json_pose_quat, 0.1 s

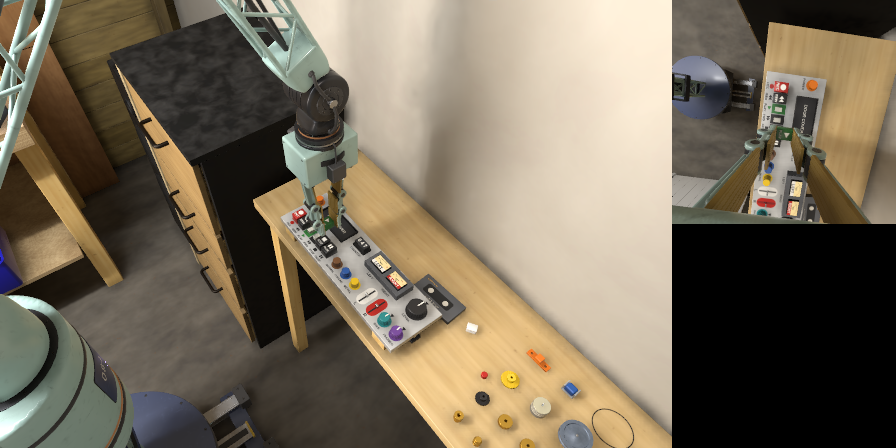R 681 -23 106, 1 -2 -100, 100 3 1, 29. Base. Camera 331 -625 947, 33 54 -78, 84 -55 -2
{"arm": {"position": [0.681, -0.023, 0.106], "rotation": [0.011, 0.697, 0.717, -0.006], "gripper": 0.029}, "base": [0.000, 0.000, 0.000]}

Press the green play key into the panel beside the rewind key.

{"arm": {"position": [0.666, 0.007, 0.098], "rotation": [0.000, 0.697, 0.717, -0.003], "gripper": 0.020}}
